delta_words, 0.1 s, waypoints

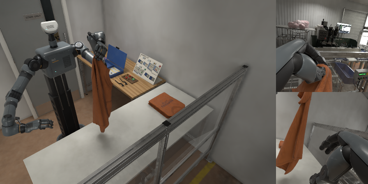R -617 981 882, 52 73 44, 80 -59 3, 68, tips 17 4 124, 27 89 125, 6 89 124, -16 88 121. L -277 574 1150, -34 61 -72, -71 33 62, 0, tips 16 -44 121, 24 -56 126, 6 -53 125, -13 -48 121. Base. Camera 2195, 1 60 80, 100 -2 0

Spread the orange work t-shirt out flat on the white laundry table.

R right 8 down 6 away 10 tipaway 3 cw 4 tipright 1 close 12t500507500i499493500m500493500r501491500 L left 1 up 1 tipaway 0t505475487i498524489m500510495r500500500 B500500500
